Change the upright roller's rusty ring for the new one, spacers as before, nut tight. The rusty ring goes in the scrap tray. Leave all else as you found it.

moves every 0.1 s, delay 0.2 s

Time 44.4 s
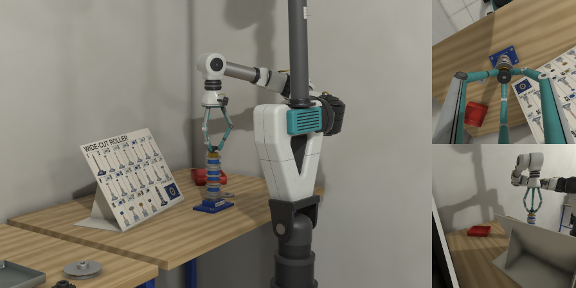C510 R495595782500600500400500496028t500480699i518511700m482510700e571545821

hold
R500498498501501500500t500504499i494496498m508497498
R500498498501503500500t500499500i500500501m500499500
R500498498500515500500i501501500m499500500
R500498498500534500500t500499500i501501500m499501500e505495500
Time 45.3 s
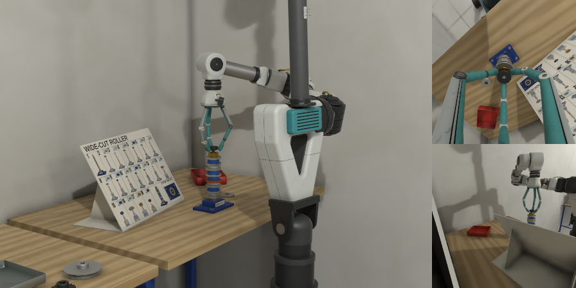C510 R495595782500600500406500535033t500477699i520512700m480511700e571543821

R500498499501567500500m499501500
R500499498501567500500e506491499
R500499498500566501500t500499500
R500498498500566501500
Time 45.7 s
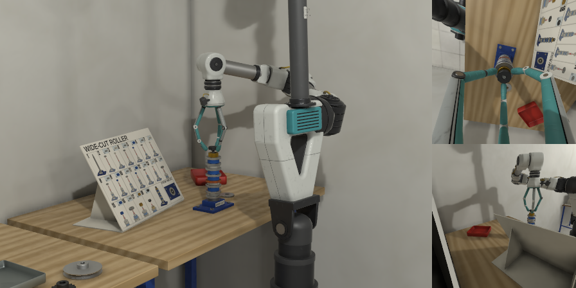C510 R495595782501600500456500590037t500475699i522513700m478512700e572540821

R500498498500566500500
R500498499500566500500e505491498
R499499498500566500500
R500499498500566500500
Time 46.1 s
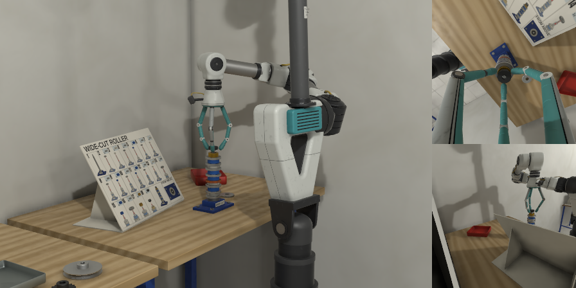C510 R495595782500600500531500595038t500474699i522513700m477513700e573538820

R501499498500566500500
R500499499500567500500e505492498
R500498499501555500500i500499500
R500498498501535500500
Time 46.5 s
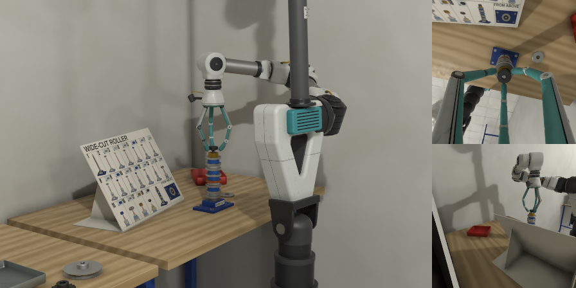C510 R495595782500600499588500548038t500474699i522513700m477513700e574535820

hold
hold
hold
hold
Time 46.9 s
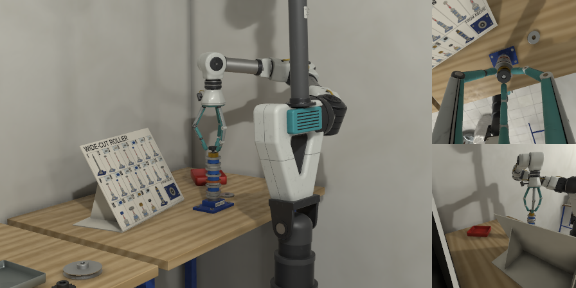C510 R495595782500600500600500510038t500474699i522512700m477513700e575533819

Rt500503500i497498500m504498500
R500499499500499500500t500505500i495497500m506497500
R500499499500498500500t500505500i495497500
R500499499500494500500t500505500i499500499m506497499
R500499498500476500500t500503499i495497498m506497498
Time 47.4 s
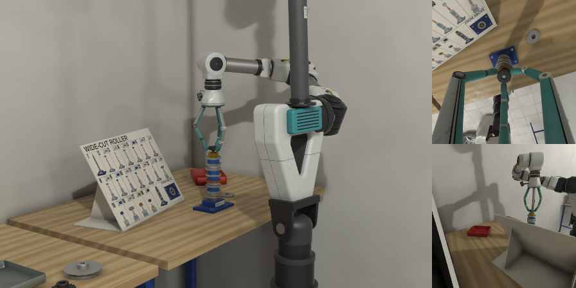C510 R495595782500600500600500510031t500478700i519511700m481511700e575533819

R500499498500457500500t500508497i488493495m513493495
R500499499500442500500t500509497i486491496m515493495e501508502
R500499499500436500500
R500498498500434500500
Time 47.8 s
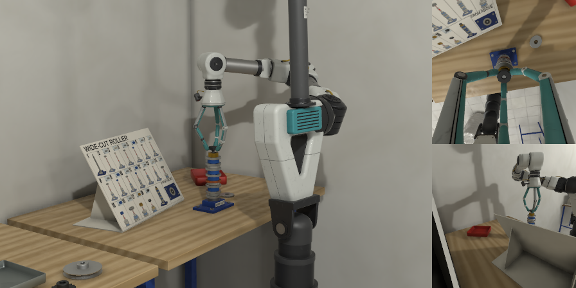C510 R495595782500600500592500539028t500480699i518511699m482509700e574535820

R500498498500434500500t500509497m515494495
R500499498500434500500i487492495
R500498498500434500500e500509502
R500498498500433500500t500510497i486491495m516493494
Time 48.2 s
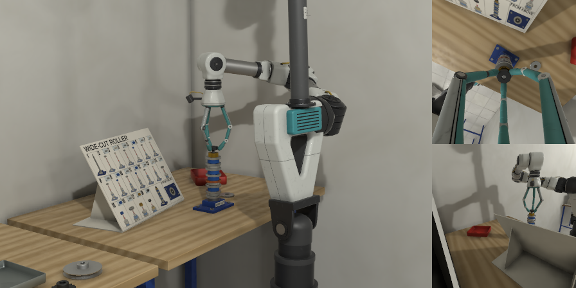C510 R495595782500600500540500592028t500480699i518510700m482509700e573538820

R500498498500433500500
R500498498500433500500i485491495m517493494e501508502
R500498498500434500500t500510497
R500498498500434500500m518493494
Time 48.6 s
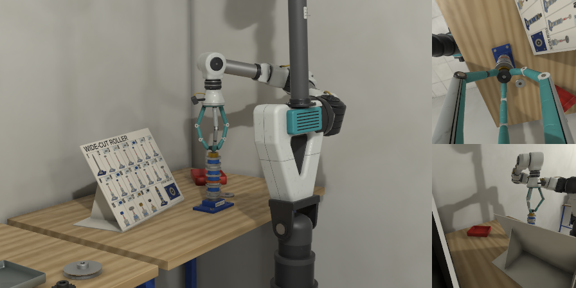C510 R495595782500600500456500590028t500480699i518510699m482510700e572541821

R500499498500434500500t500511497i484490494
R500499498500434500500m519492494e500507502
R500498498500437500500t500512497i483489494m519491493
R500497498500455500500t500512496i481490493m519490493
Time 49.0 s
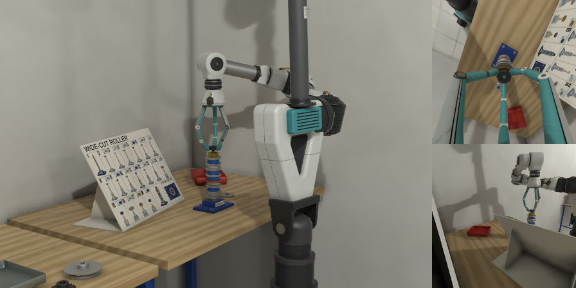C510 R495595782500600500410500544027t500480699i518510699m483510700e571543821

R500496498500475500500
hold
hold
hold
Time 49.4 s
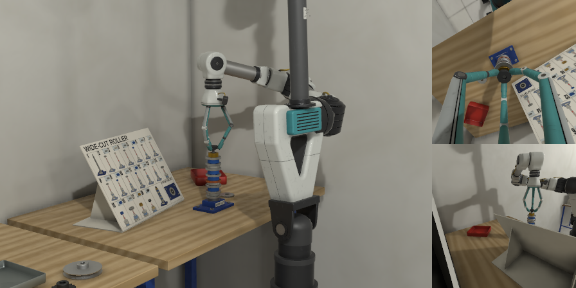C510 R495594782500600500400500497027t500480698i518510699m483510700e571544821

hold
R500498498
R500496498
R500488498i481491494m520490493
R499479497501501500500
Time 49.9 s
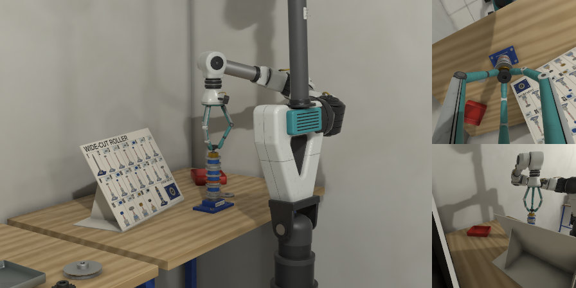C510 R495594782500600500400500496027t500480698i518510699m483510700e571544821

R495474491501508500500
R490474483500516500500e487478493
R481483469500524499500e478472490
R474495457500528500500e469473487
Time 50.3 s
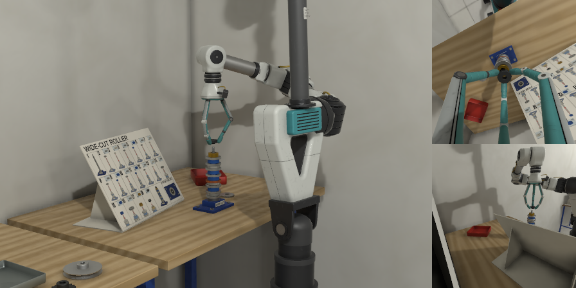C510 R494587780500600500400500503027t500481698i518510700m483510700e568540820

R469513450500531500500
R470530450500532500500
R474545457500533500500
R480555465500533501500
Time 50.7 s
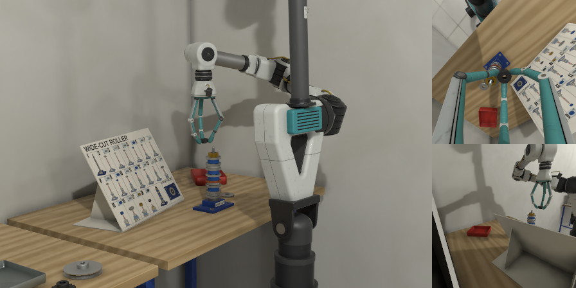C510 R485589766501600500407500536027t500481698i518510700m483510700e555533815

R485562474500532501500t500511498i480491493e478521497
R489566480500532501500
R492568485499532501500e487536502
R495569489500532501500
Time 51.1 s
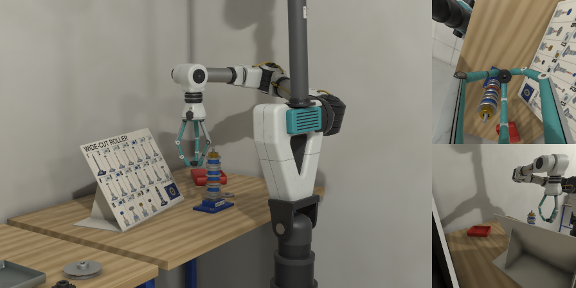C510 R479609756501600501427500568027t500481699i518511700m483510700e545539813

R497569492500530501500
R499566495500526501500
R499558496500517501500
R500548498
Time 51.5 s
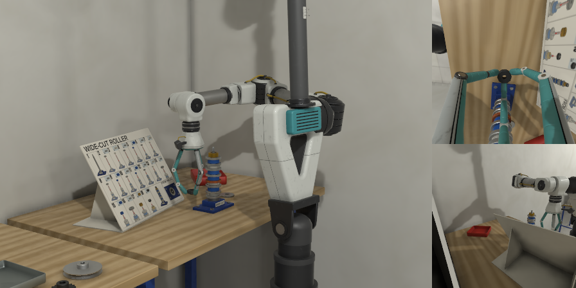C510 R477632753501600500455500589027t500481699i518511700m483510700e541551813

R500533499
R500521499
hold
R500504498
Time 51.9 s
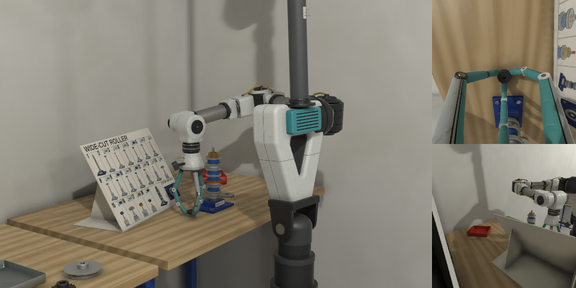C510 R477646753500600500461500592027t500481699i518511700m483510700e540559813

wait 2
Rt500506498i490495497m510495497
Rt500499500i500499500m501500500
Ri501500500m499500500
Rt500499500i501501500m499501500
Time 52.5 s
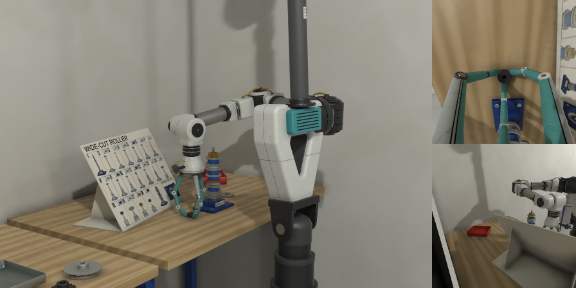C510 R477647753500600500461500592028t500480699i518511700m482510700e540559813

Rt500498500i501501500m498501500
Rt500497500i502502500m498501500
Rt500492500i508505500m492505500
Rt500487500i514508500m485509500
Rt500485500i519511499m480511499
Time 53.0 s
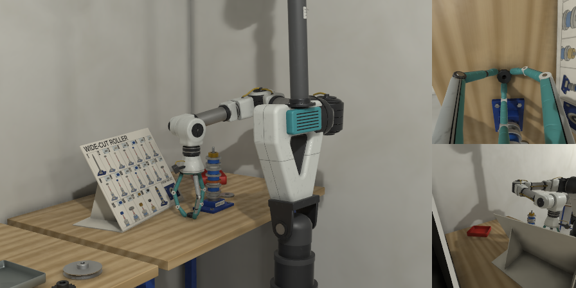C510 R477647753500600500461500592034t500476699i520512699m480511699e540559813

Ri516509499m483510499
Ri511506499m492504499
Ri499499501m503499501
Ri494497501m506496501
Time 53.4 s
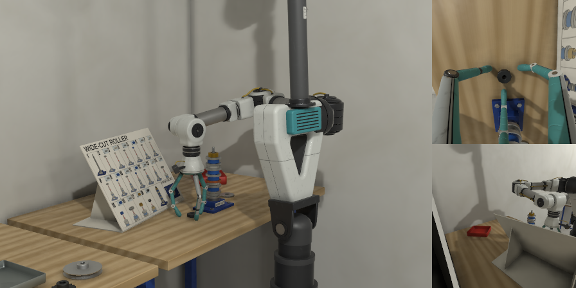C510 R477647753500600500461500592076t500460699i541523699m459524699e540560813

Ri493496501m505497501
Ri495497500m504498500
Ri496498500
Rm502499500
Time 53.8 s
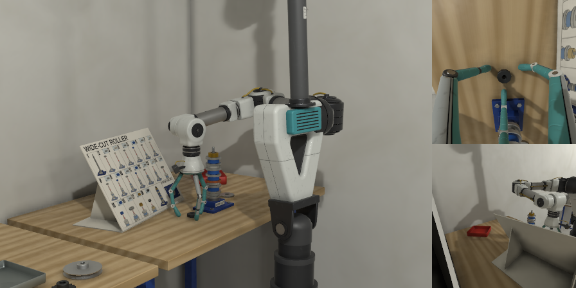C510 R477647753500600500461500592070t500460699i537521699m464521699e540559813

Ri498499500
hold
R500499499
R500496499
R500490499
R500477499500506500500i501500500
R500462499500515500500m499500500
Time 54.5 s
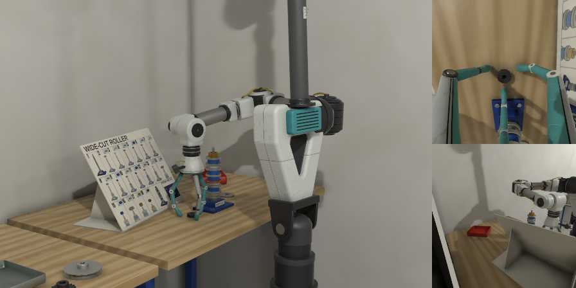C510 R477646753500600500461500592066t500460699i534520699m466520699e540559813

R501448500500525500500i501501500e508471502
R502438501500532500500e509465501
R503433503500537500500e512462501
R505431505500539500500
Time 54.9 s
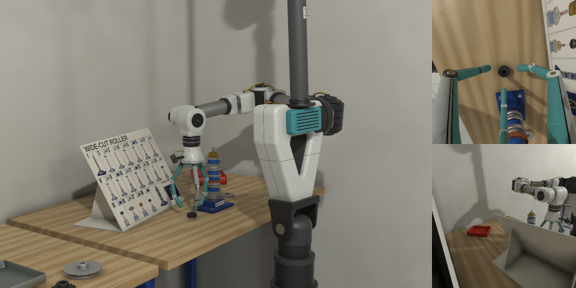C510 R477634753500600500479500598067t500460699i534520699m465520699e542551814

R507432509500540499500
R509432513500540499500
R512435518500540499500
R517439525500539500500
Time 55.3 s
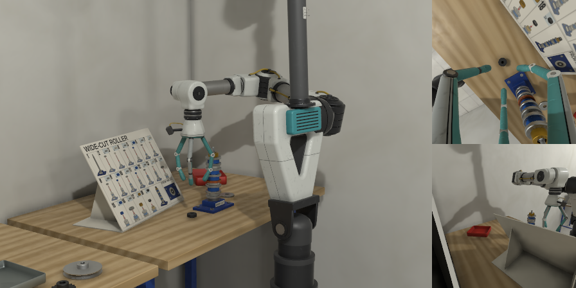C510 R479611756500600500523500597067t500460699i534520699m465520699e547538814

R522447533500539500500e542473505
R528458542500539500500
R530473546500538499500
R530490546500535499500
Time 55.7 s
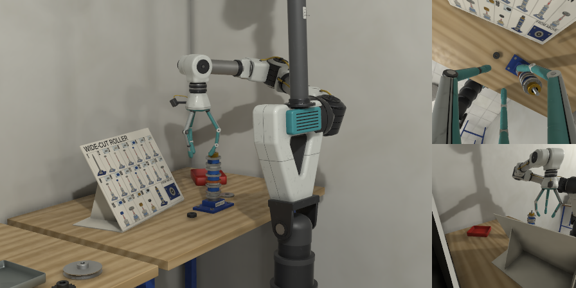C510 R485592765499600499564501577067t500460699i534520699m465520699e560529815

R525507537500527499500
R516524524501516499500
R508538511
R502550503
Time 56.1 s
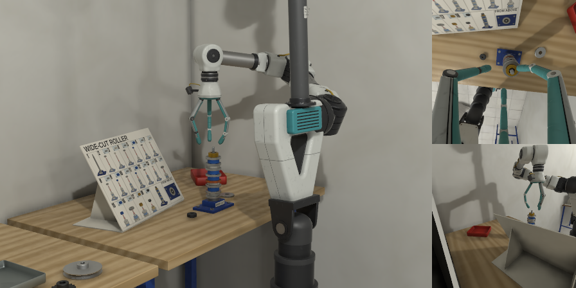C510 R494589780500600499588501548067t500460699i534520699m465520699e574531819

R500555499e504525507
R500557498e505524507
R501549498e504520505
R500537498
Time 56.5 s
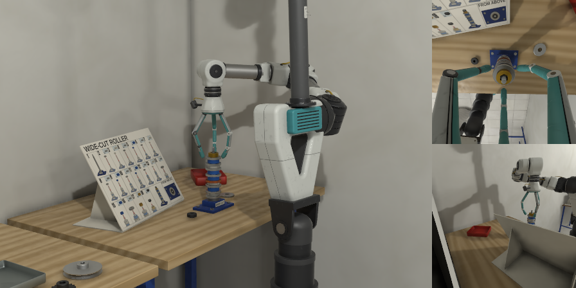C510 R495606782501600500590500545067t500460699i534520699m465520699e574539821

R500523498
R500511498
hold
hold
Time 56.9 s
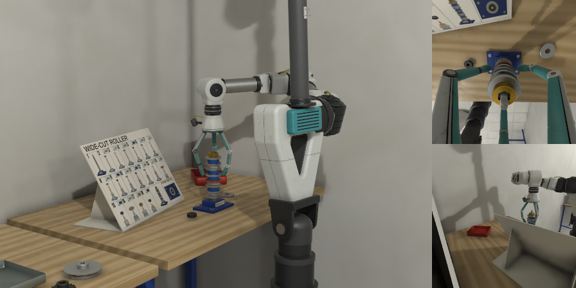C510 R495618782501600500589500545067t500460699i534520699m465520699e574543821

hold
Rt500503500i498498500m502499500
Rt500505500i496497500m504498500
Rm504498500
Rt500505500i496498500m504498500
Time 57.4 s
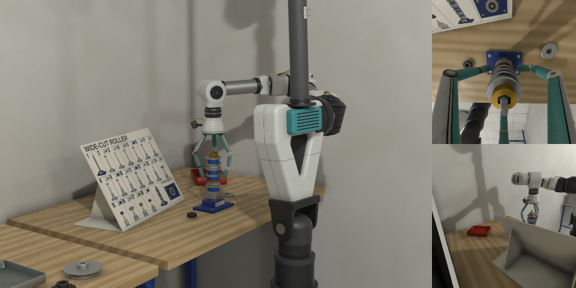C510 R495619782500600500589500545065t500461699i533519699m466519699e574543821

Rt500505500i496498500m504498500
Rt500505500i496498500m504498500
Rt500499500i499500500m504498500
Rt500501500i498499500m502499500
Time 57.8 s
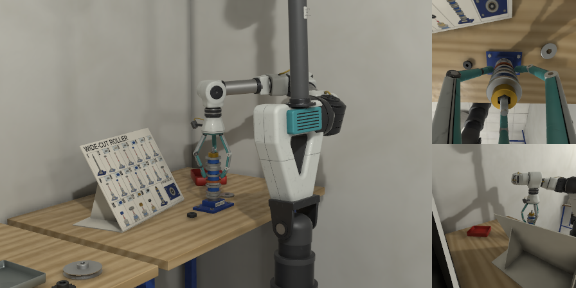C510 R495619782500600500589500545054t500467699i529517700m471517700e574543821

Rt500510498i488493497m511494497
Rt500519496i479487494m520488494
Rt500522494i473484491m526485491
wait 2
R500496499
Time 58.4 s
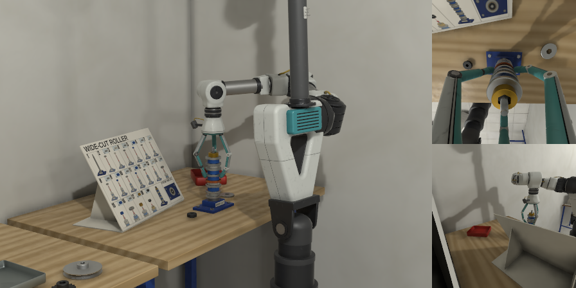C510 R495619782500600500589500545050t500469699i528516699m473516699e574543821

R500492499
R500483499
R500473498500500501500
R500462498
R500454498
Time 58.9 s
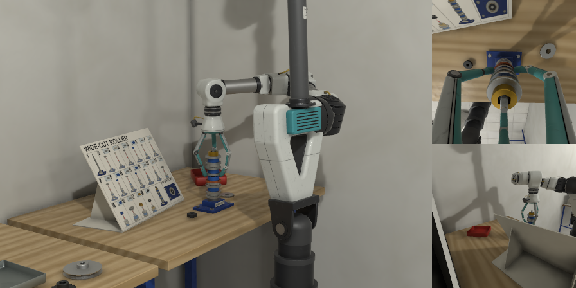C510 R495615782500600500589500545050t500469699i527516699m473516699e574541821

R500451499
R500450498
R500452498e502480495
R500455498e500480494
